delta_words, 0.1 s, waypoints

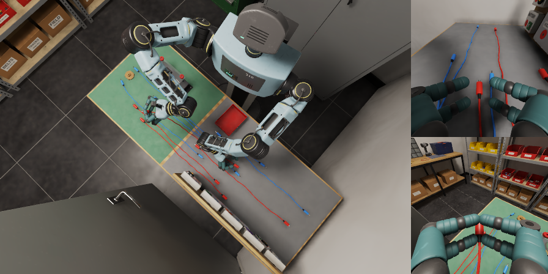R -269 1051 272, -88 47 5, 5 0 100, 0, tips 19 -7 109, 19 7 108, -19 10 109, -19 -11 109. L 156 1315 49, 72 47 -51, -58 0 -82, 28, tips 19 22 109, 19 -22 109, -19 -21 110, -19 22 109. Base. Camera 2213, 0 99 15, 100 0 0

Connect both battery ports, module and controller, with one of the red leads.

R near 1 tipaway 0t500501500i500499499m500497498r500503498 L right 14 down 14 near 10 tipaway 0 close 10t500495500i500505500m500505500r500495500 B500500500
